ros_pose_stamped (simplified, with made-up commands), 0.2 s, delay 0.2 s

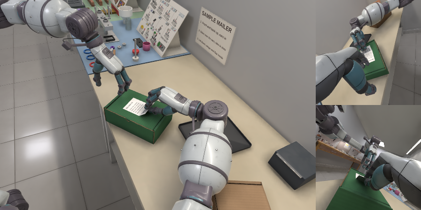R 715 -140 106, -21 69 -69, -14 68 72, 0, tips 22 47 153, 30 63 154, 6 65 155. L 648 29 136, -4 9 -99, -46 88 10, 78, tips 21 -9 153, 30 -107 154, 6 -107 155. Base. Camera 285 -591 690, 53 51 -68, 73 -68 6
right_pose: {position: {x: 0.7152, y: -0.1402, z: 0.1057}, orientation: {x: 0.108, y: -0.914, z: -0.385, w: 0.070}}
right_gripper: {position: 0.0000}
right_thumb: {thumb_x: 0.0221, thumb_y: 0.0469, thumb_z: 0.1527}
right_index: {index_x: 0.0298, index_y: 0.0634, index_z: 0.1541}
right_middle: {middle_x: 0.0061, middle_y: 0.0651, middle_z: 0.1546}
left_pose: {position: {x: 0.6482, y: 0.0289, z: 0.1361}, orientation: {x: 0.239, y: -0.970, z: -0.050, w: 0.011}}
left_gripper: {position: 0.0782}
left_thumb: {thumb_x: 0.0214, thumb_y: -0.0087, thumb_z: 0.1531}
left_index: {index_x: 0.0302, index_y: -0.1072, index_z: 0.1544}
left_middle: {middle_x: 0.0055, middle_y: -0.1074, middle_z: 0.1547}
base: {forward: 0.0000, left: 0.0000, turn_left: 0.000}

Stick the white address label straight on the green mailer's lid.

right_pose: {position: {x: 0.7151, y: -0.1397, z: 0.1051}, orientation: {x: 0.109, y: -0.914, z: -0.384, w: 0.070}}
right_thumb: {thumb_x: 0.0231, thumb_y: 0.0569, thumb_z: 0.1496}
right_index: {index_x: 0.0299, index_y: 0.0583, index_z: 0.1520}
right_middle: {middle_x: 0.0061, middle_y: 0.0601, middle_z: 0.1526}
left_pose: {position: {x: 0.6482, y: 0.0291, z: 0.1357}, orientation: {x: 0.238, y: -0.970, z: -0.049, w: 0.011}}
left_gripper: {position: 0.0785}
left_thumb: {thumb_x: 0.0212, thumb_y: -0.0085, thumb_z: 0.1533}
left_index: {index_x: 0.0294, index_y: -0.1065, index_z: 0.1544}
left_middle: {middle_x: 0.0055, middle_y: -0.1077, middle_z: 0.1547}
